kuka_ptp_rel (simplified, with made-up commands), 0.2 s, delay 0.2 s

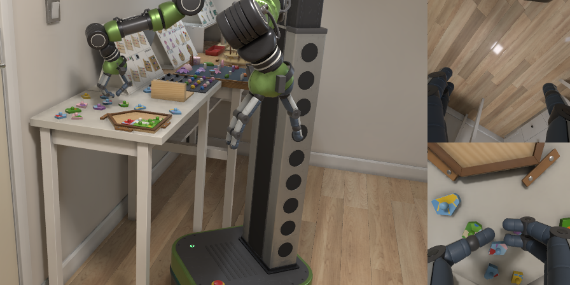R joints 8 9 65 -14 -110 -21, 427 -293 50, 2 -1 -100, 97 23 1, 10, tips 0 -14 129, 12 13 131, -12 13 131. L joints 56 34 60 -36 -114 -65, 341 703 241, 0 0 -100, -100 0 0, 126, tips 0 75 145, 12 -74 147, -12 -74 147. Torso joints 830. Base. Camera 831 1563 589, -38 -86 -35, -92 38 6

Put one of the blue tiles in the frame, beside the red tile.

R: PTP_REL {A1 2.21, A2 -1.78, A3 1.50, A4 -8.39, A5 10.18, A6 -14.97}
R: GRIP(9.9)
